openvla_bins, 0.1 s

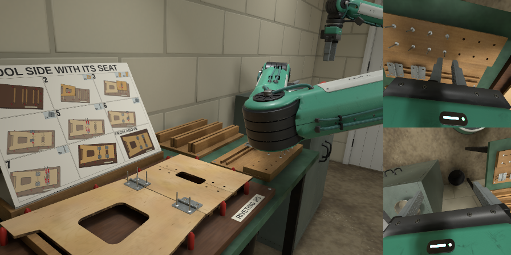R 580 -294 1171, -3 96 27, -59 20 -78, 110. L 248 37 904, -4 96 27, -59 19 -78, 20. Base. Camera 338, 4 -96 -27

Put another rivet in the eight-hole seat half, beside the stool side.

128 128 128 128 128 128 255 129 134 131 128 128 128 47 128 128 128
